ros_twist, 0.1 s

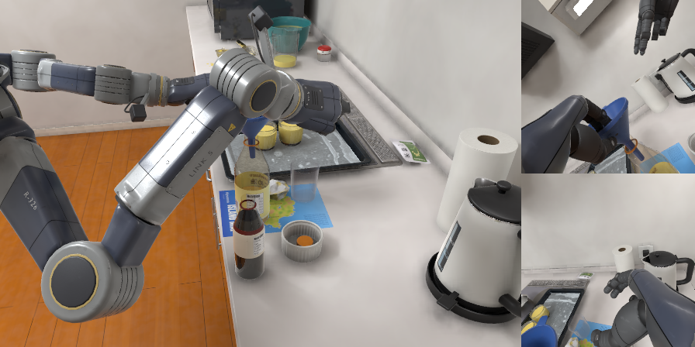R 469 -532 350, 59 49 -64, 65 -76 0, 60, tips 15 9 125, 24 84 125, 7 84 125, -10 40 66, -22 39 60. L 497 -337 269, 49 -41 -77, -53 56 -63, 0, tips 15 -39 123, 24 -52 125, 5 -52 125, -10 -43 56, -22 -42 51. Camera -144 -864 678, 68 48 -55, 57 -82 -1

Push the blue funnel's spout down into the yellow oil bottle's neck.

right_twist: {linear: {x: 0.000, y: 0.000, z: 0.000}, angular: {x: 0.00, y: 0.00, z: 0.00}}
right_gripper: {position: 0.060}
right_thumb: {thumb_x: 0.000, thumb_y: 0.000, thumb_z: 0.000}
right_index: {index_x: 0.000, index_y: 0.000, index_z: 0.000}
right_middle: {middle_x: 0.000, middle_y: 0.000, middle_z: 0.000}
right_ring: {ring_x: 0.000, ring_y: 0.000, ring_z: 0.000}
right_little: {little_x: 0.000, little_y: 0.000, little_z: 0.000}
left_twist: {linear: {x: 0.000, y: 0.000, z: 0.000}, angular: {x: 0.00, y: 0.00, z: 0.00}}
left_gripper: {position: 0.000}
left_thumb: {thumb_x: 0.000, thumb_y: 0.000, thumb_z: 0.000}
left_index: {index_x: 0.000, index_y: 0.000, index_z: 0.000}
left_middle: {middle_x: 0.000, middle_y: 0.000, middle_z: 0.000}
left_ring: {ring_x: 0.000, ring_y: 0.000, ring_z: 0.000}
left_little: {little_x: 0.000, little_y: 0.000, little_z: 0.000}
